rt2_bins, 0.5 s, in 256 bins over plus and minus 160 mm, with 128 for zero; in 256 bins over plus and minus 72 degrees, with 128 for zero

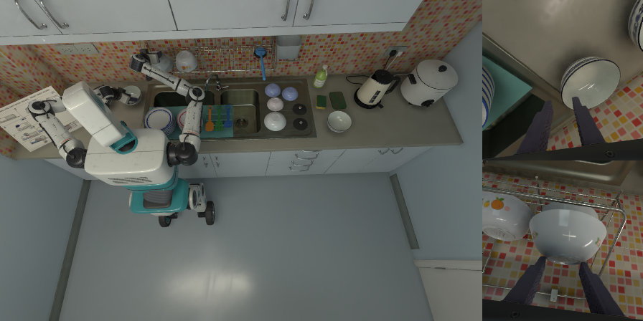R 681 -25 393, 84 -2 -54, 2 100 0, 60. L 598 206 126, 53 -9 -85, 50 84 22, 36. Base. Camera -401 -489 1350, 39 0 -92, -4 -100 -2

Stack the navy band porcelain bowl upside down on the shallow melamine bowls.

0 159 128 116 128 128 128 154 128 128 127 128 128 128 184 128 128 128
